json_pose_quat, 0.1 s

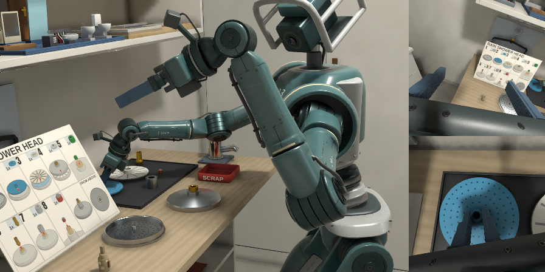R 684 -233 34, 50 -1 -86, -3 -100 0, 20. L 402 436 446, 88 -17 -44, -17 -98 3, 110. Base. Camera 201 1369 606, 8 -96 -25, -100 -7 -4
{"right": {"position": [0.684, -0.233, 0.034], "rotation": [0.002, 0.965, -0.014, 0.260], "gripper": 0.020}, "left": {"position": [0.402, 0.436, 0.446], "rotation": [0.058, 0.846, -0.066, 0.526], "gripper": 0.110}, "base": [0.000, 0.000, 0.000]}

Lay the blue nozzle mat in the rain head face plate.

{"right": {"position": [0.683, -0.233, 0.056], "rotation": [0.000, 0.965, -0.008, 0.260], "gripper": 0.015}}
